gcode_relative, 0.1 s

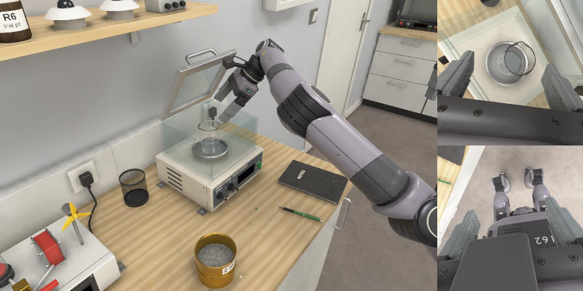R 340 28 395, 0 0 -100, 0 -100 0, 94. L 506 591 300, 10 61 -79, 98 7 18, 94. Camera -318 659 708, 83 -6 -55, -7 -100 -1

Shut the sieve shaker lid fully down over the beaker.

T1 G91 G1 X0.0 Y0.1 Z0.0
T2 G91 G1 X-1.1 Y-1.1 Z14.5 A-1.0 B-3.7 C1.5 S54.0
